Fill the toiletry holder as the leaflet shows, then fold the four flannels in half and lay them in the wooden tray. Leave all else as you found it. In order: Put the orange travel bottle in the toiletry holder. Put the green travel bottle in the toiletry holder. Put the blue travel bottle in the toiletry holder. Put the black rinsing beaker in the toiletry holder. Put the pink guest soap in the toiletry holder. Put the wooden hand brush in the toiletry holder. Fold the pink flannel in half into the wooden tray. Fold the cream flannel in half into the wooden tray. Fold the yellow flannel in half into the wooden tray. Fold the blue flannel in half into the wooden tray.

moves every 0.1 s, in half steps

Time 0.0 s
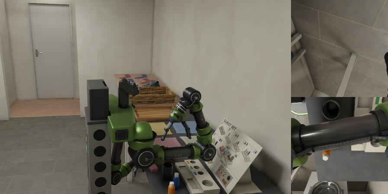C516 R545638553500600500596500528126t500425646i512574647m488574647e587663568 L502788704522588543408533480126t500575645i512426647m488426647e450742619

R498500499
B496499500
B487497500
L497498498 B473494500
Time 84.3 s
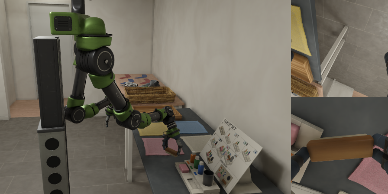C516 R547682599500600500433500575085t500450645i512552647m488552647e482611547 L452668676522588542408533479126t500575645i512426647m488426647e400622591

R529496415500540500500
R527498413500540500500
R527498413500540500500
R529498415498540499500
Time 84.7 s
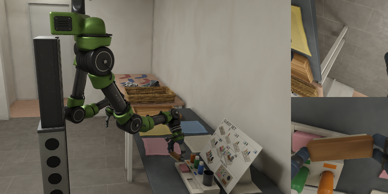C516 R552682585500600501453499588085t500450645i512552647m488552647e483614541 L452668676522588543408533479126t500575645i512426647m488426647e400622591

R529498415498540499500
R530498413498532499500
R532498409500526500500
R534500406500518500500
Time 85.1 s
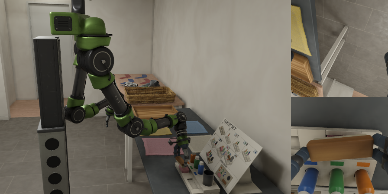C516 R558682571500600500470500595085t500450645i512552647m488552647e485615535 L452668676522588543408533479126t500575645i512426647m488426647e400622591

R535500404500514500500
R535500404500512500500
R534500406500510500500
R534500410500510500500
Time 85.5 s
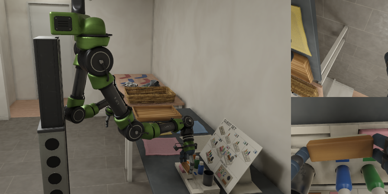C516 R564683555500600501477499597085t500450645i512552647m488552647e486617529 L452668676522588543408533479126t500575645i512426647m488426647e400622591

R532500417498510499500
R528502428498508499500
R520510440498506499500
R513520459500504500500
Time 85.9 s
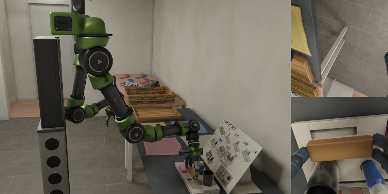C516 R569684543500600500481500598085t500450645i512552647m488552647e487617524 L452668676522588543408533479126t500575645i512426647m488426647e400622591

R506528475
R504530490
R499526497
hold
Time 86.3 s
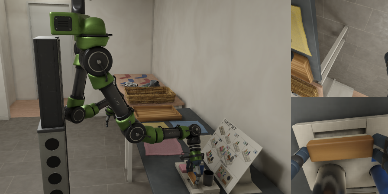C516 R569689541500600500482500598085t500450645i512552647m488552647e489617524 L452668676522588543408533479126t500575645i512426647m488426647e400622591

hold
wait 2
R498500499
hold
R498504499
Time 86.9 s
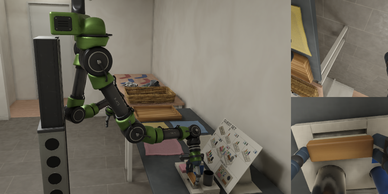C516 R569689541500600500482500598085t500450645i512552647m488552647e489617524 L452668676522588543408533479126t500575645i512426647m488426647e400622591

R498508499
R498512499
R498514499
R498516499
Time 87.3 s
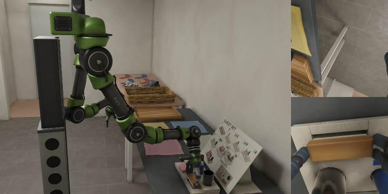C516 R569691541500600500482500598085t500450645i512552647m488552647e489616524 L452668676522588543408533479126t500575645i512426647m488426647e400622591

R498516499
R498516499
R498514499
R498510499
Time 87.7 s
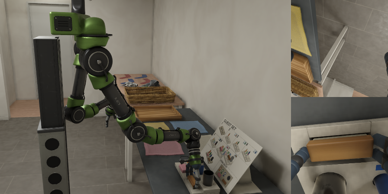C516 R569694541499600500482500598085t500450645i512552647m488552647e490616524 L452668676522588543408533479126t500575645i512426647m488426647e400622591

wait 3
Rt500506500i500495500m500495500
Rt500501500i500500501m500500501
Rt500499500i500501500m500502500
Rt500497500i500503500m500503500
Rt500496500i500503500m500503500
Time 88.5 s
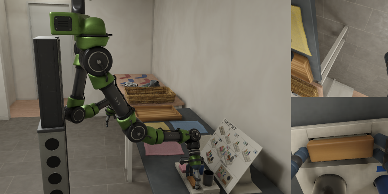C516 R569695541500600500482500598089t500448645i512554647m488555647e490616524 L452668676522588543408533479126t500575645i512426647m488426647e400622591

Rt500490500i500507500m500507500
Ri500505500m500505500
hold
Rt500498500
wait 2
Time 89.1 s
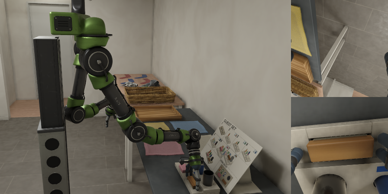C516 R569695541500600500482500598105t500438645i512560647m488560647e490616524 L452668676522588543408533479126t500575645i512426647m488426647e400622591

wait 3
R498490499 L508500498498508499500t500491500i500509500m500509500
R498482499 L521500496498514499500t500488500i500512500m500512500
R498466499 L531500495497522498500t500489500i500511500m500511500
R498456499 L535500493497524498500t500489500i500511500m500511500
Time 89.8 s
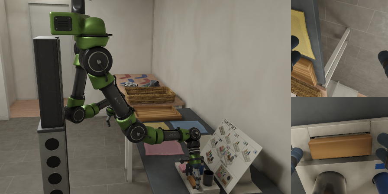C516 R569692541500600500482500598105t500438645i512560647m488560647e489616524 L455668676525588540407533485109t500564646i512438647m488438647e400623592

R498446499 L537500492496526500500t500489500i500511500m500511500
R498444499 L539500491496528500500t500489500i500511500m500511500
R498440499 L541498490496530500500t500489500i500511500m500511500
R498440499 L542498488497532498500t500489500i500511500m500511500
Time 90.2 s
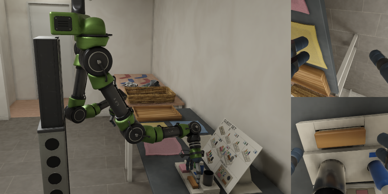C516 R569683541500600500482500598105t500438645i512560647m488560647e487617523 L461668674531589533406533499083t500551646i512451647m488451647e401623595

R498440499 L543498487497534498500t500489500i500511500m500511500
R497440501 L544498485497534498500t500489500i500511500m500511500
R495442504 L545498483497536501500t500498500i500502500m500502500
R492446509 L545498483497536501500t500487498i500510499m500510499
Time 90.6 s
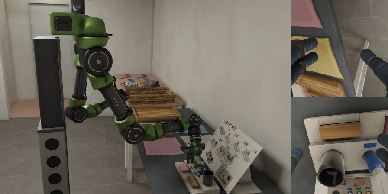C516 R569673541500600500482500598105t500438645i512560647m488560647e487617523 L469668672537589525407534517060t500539646i512462647m488462647e402624597

R489456510500492500500 L545498481497538501500t500498500i500501500m500501500
R489468510500484500500 L546498479497540501500t500487497i500511498m500511498
R488478509500476500500 L545496476497540501500t500501500i500501500m500501500
R489484510500472500500 L546496474497542501500
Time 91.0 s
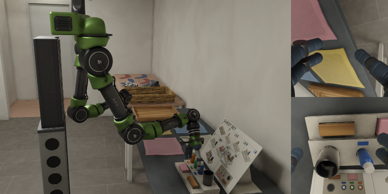C516 R567667543500600500475500597105t500438645i512560647m488560647e485618523 L477668668541590514413534537043t500530644i512469646m488469646e403625600

R488486512500470500500 L545496473497542501500
R487488513500470500500 L546496472497542501500
R485490512500472500500 L546496472499542502500
R484490514500472500500 L545496469499544502500
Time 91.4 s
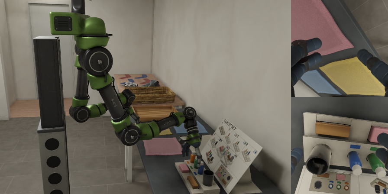C516 R566665545500600500460500592105t500438645i512560647m488560647e482620523 L484668664542590504423534554050t500534645i512467646m488467646e405625603

R484490514500470500500 L543494468501544503500
R483490516500470500500 L543492468501546503500
R483490516501470498500 L541494467501546503500
R483490516501472498500 L540494466501546503500
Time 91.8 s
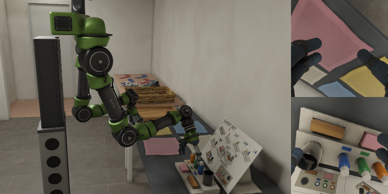C516 R563664548500600500444500583105t500438645i512560647m488560647e478621522 L493667658540591492441532574050t500534645i512467647m488467647e408626606

R483492516500470500500 L540494466501546503500
R483492516500470500500 L538492465502546504500
R485490517500470500500 L538492465503546502500
R483490516500472500500 L536492464503546502500
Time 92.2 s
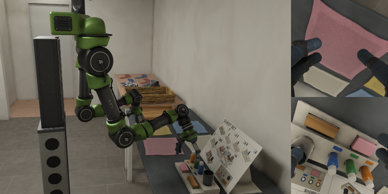C516 R561662551500600500430500572105t500438645i512560647m488560647e475622521 L500666652534592483463530588050t500534645i512467647m488467647e411626609

R484490514500472500500 L535492463503546502500
R483492516500470500500 L534492464505546503500
R485492517500470500500 L534490464505546503500
R483492516500470500500 L532490463505546503500
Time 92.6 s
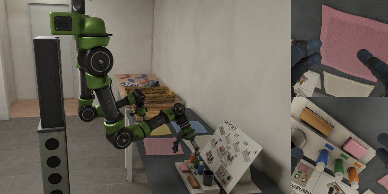C516 R559661553500600500419500559105t500438645i512560647m488560647e472623520 L505665646527594477487527595050t500534645i512467647m488467647e414627611

R483490516501470498500 L532490463506546501500
R483490516501470498500 L531490465508544502500
R483490516501470498500 L528492466508544502500
R483492516500472500500 L528490466508544502500
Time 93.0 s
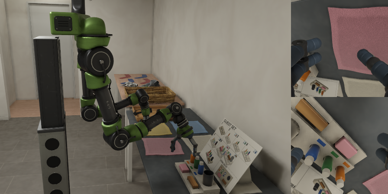C516 R556660556500600500410500543105t500438645i512560647m488560647e469624519 L511664640519595475512523597050t500534645i512467647m488467647e418627612

R483490516500472500500 L528490466508544502500
R485490517500472500500 L530488467509542501500
R486490515502470501500 L527490467509542501500
R484492514502470501500 L527490467509542501500
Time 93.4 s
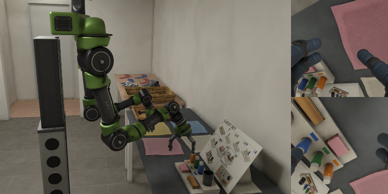C516 R554658559500600500404500528105t500438645i512560647m488560647e467624518 L516662634511596476536518592050t500534645i512467647m488467647e421627613

R484492514500470500500 L524490468511540502500
R483490516500470500500 L524488468511540502500
R483490516500470500500 L526488469512538500500
R483490516500472500500 L526488469510538499500
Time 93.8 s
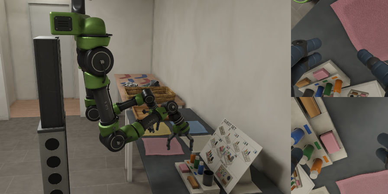C516 R551657562500600500401500510105t500438645i512560647m488560647e465625517 L520660629505598480556513581050t500534645i512467647m488467647e425627613

R483492516500472500500 L523488470510536499500
R483492516500472500500 L523488470510534499500
R483492516500470500500 L522488471512534500500
R483490516502470501500 L522488471512532500500
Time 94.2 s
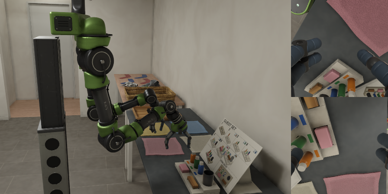C516 R549656565500600499400500494105t500438645i512560647m488560647e464625516 L524659624502599486572509569050t500534645i512467647m488467647e428626613

R484492514502474501500 L521488473510532499500
R489492510501480498500 L523488474510530499500
L520488475510528499500
R496496502 L519488477510528499500
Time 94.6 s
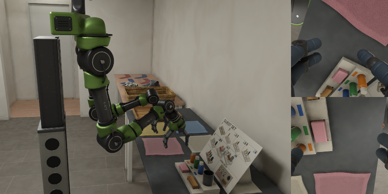C516 R547655566500600500402500481105t500438645i512560647m488560647e462625516 L528657621500600491582505557050t500534645i512467647m488467647e431626613

L516488477508526498500
L516488477508524498500
L516490477508522498500
L514490481508520498500
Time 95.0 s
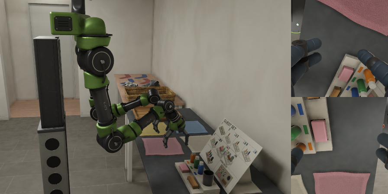C516 R547655567501600500402501480105t500438645i512560647m488560647e462625516 L531655617500600498590501543050t500534645i512467647m488467647e433626612

L508494486506514499500
L504496493
hold
hold
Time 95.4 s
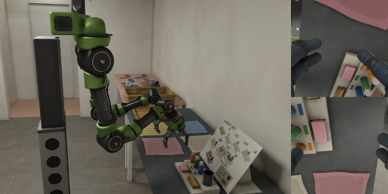C516 R547655567501600500402501480105t500438645i512560647m488560647e462625516 L533655615500600500593500537050t500534645i512467647m488467647e434625612

hold
hold
hold
R497500501 L496498500
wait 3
L498498499
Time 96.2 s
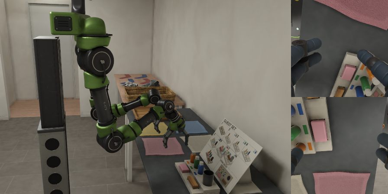C516 R547655567501600500402501480105t500438645i512560647m488560647e462625516 L533655615500600500593500537050t500534645i512467647m488467647e434625612

B501505499
B502514496
B502525493
R498498508499500502500 B503536490
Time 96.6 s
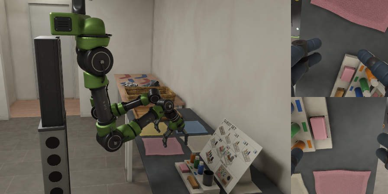C516 R546655571500600500402500482105t500438645i512560647m488560647e461625520 L533654619500600501593500536050t500534645i512467647m488467647e434625616

B504545488
B506553485
B507559483
B507564482
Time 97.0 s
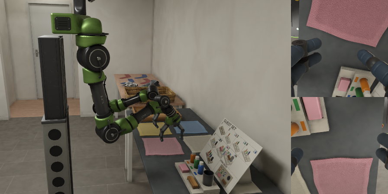C516 R543655586500600500401500485105t500438645i512560647m488560647e457625539 L531654634500600500595500532050t500534645i512467647m488467647e433625636

R498500499 B507566482
B507568481
B508568481
B508567481
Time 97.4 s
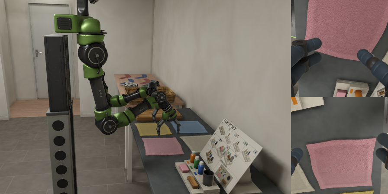C516 R539655609500600500400500491105t500438645i512560647m488560647e451625564 L531654658500600500596500526050t500534645i512467647m488467647e432625663

B507564482
B506559483
B505552485
B505544488
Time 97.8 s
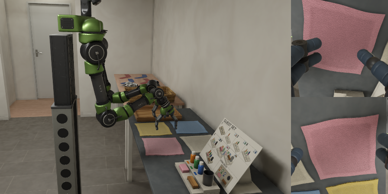C516 R538655627500600500400500496105t500438645i512560647m488560647e447625587 L531655677500600500598500522050t500534645i512467647m488467647e433625686

B504535490
B503525493
B501515496
hold
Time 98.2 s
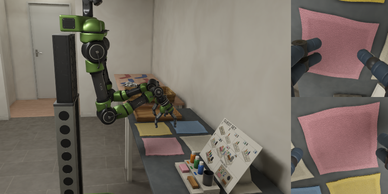C516 R538655634500600500400500498105t500438645i512560647m488560647e446625598 L532655684500600500598500520050t500534645i512467647m488467647e434625697

hold
hold
hold
hold
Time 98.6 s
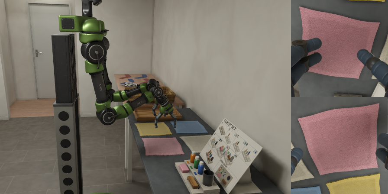C516 R537655633500600500400500498105t500438645i512560647m488560647e446625598 L532654682500600500598500520050t500534645i512467647m488467647e434625697

hold
R499506502t500507500i500494500m500494500 L499506502
R498514499t500512500i500488500m500489500 L498514499
R498528496t500512500i500488500m500489500 L498528496
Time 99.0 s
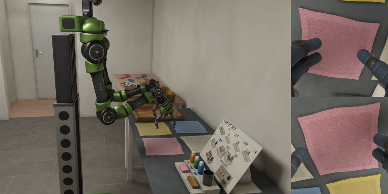C516 R538656633500600500400500498089t500447645i512552647m488553647e445625598 L532656683500600500598500520050t500534645i512467647m488467647e434625697

R498540496t500512500i500488500m500489500 L498540496
R499556497t500512500i500488500m500488500 L499556497
R501566498t500512500i500488500m500488500 L501566498
R501574498t500511500i500490500m500488500 L501574498
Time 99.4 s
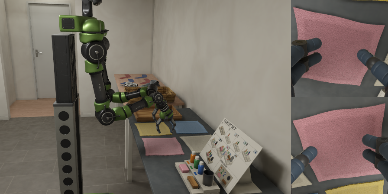C516 R538666633499600500400499498061t500461645i512538647m488539647e444626597 L532665683500600500598500520050t500534645i512467647m488467647e432626697

R502576497t500503500i500498500m500498500 L502574497
R500576496t500502500i500497500m500498500 L502576497
R500574496t500503500m500498500 L502576497
R499574497t500507499i500494499m500494499 L499574497
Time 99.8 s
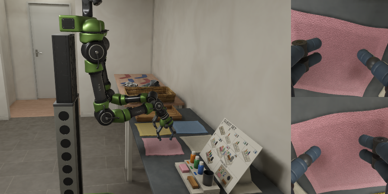C516 R538679632499600500400499498052t500465645i512534647m488535647e443626596 L533679682500600500598500520050t500534645i512467647m488467647e431626698

R499570497t500502500i500498500m500498500 L499570497
R499564497t500499500m500499500 L498562499
R499556497 L498556499
R500550500 L498550499
